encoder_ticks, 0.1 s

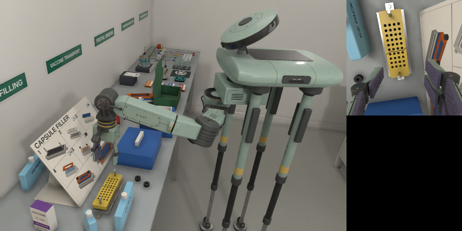R joints -73 104 76 81 79 102 -78, 721 291 169, 7 2 -100, 92 -39 6, 64. Torso joints 615. Base. Camera 585 1128 820, -12 -87 -48, -99 10 6
1216,3234,2914,2972,2950,3207,1157,64,615,0,0,2048

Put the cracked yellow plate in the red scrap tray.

1216,3225,2983,2931,2940,3187,1159,64,614,0,0,2048
